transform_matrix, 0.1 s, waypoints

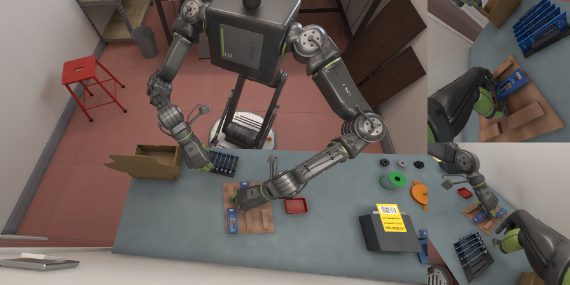R 484 75 139, -21 24 -95, 67 74 4, 5, tips 15 33 125, 15 61 126, 6 44 74, -9 40 66, -21 39 60. L 529 240 11, 15 6 -99, -49 87 -3, 21, tips 17 -22 107, 17 -72 108, 6 -43 74, -10 -41 66, -21 -39 60. Base. Camera 691 263 813, -37 -28 -88, -48 87 -8
right matrix: -0.712 0.670 -0.209 0.484 0.628 0.741 0.237 0.075 0.314 0.038 -0.949 0.139; gripper: 0.005; thumb: 0.015 0.033 0.125; index: 0.015 0.061 0.126; middle: 0.006 0.044 0.074; ring: -0.009 0.040 0.066; little: -0.021 0.039 0.060
left matrix: -0.858 -0.490 0.154 0.529 -0.487 0.872 0.057 0.240 -0.162 -0.025 -0.986 0.011; gripper: 0.021; thumb: 0.017 -0.022 0.107; index: 0.017 -0.072 0.108; middle: 0.006 -0.043 0.074; ring: -0.010 -0.041 0.066; little: -0.021 -0.039 0.060
base: 0.000 0.000 0.000

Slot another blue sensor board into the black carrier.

right matrix: -0.505 0.807 -0.306 0.502 0.749 0.586 0.308 0.082 0.428 -0.073 -0.901 0.160; thumb: 0.015 0.032 0.124; middle: 0.006 0.043 0.073; little: -0.021 0.039 0.059
left matrix: -0.854 -0.494 0.161 0.529 -0.491 0.869 0.059 0.241 -0.169 -0.028 -0.985 0.011; gripper: 0.017; thumb: 0.017 -0.023 0.107; index: 0.017 -0.067 0.108; middle: 0.006 -0.043 0.075
base: 0.001 0.000 0.000
